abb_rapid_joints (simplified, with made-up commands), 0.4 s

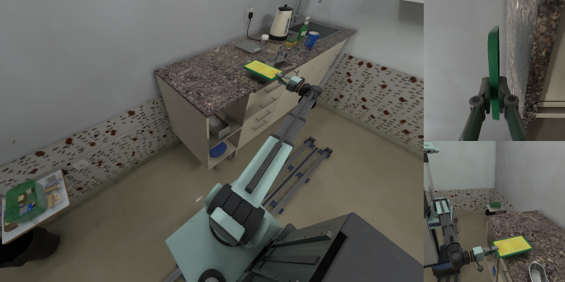R joints 78 88 156 171 93 -82 -2, 436 -756 471, 100 7 5, 5 0 -100, 9. Torso joints 489. Base. Camera 12 122 976, 47 -39 -80, -64 -77 0
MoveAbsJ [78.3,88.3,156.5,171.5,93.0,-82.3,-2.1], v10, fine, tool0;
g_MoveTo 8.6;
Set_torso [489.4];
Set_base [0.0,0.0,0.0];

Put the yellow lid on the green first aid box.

MoveAbsJ [78.3,88.2,156.5,171.5,93.0,-82.3,-2.1], v50, fine, tool0;
g_MoveTo 0.0;
Set_base [0.0,17.1,0.0];
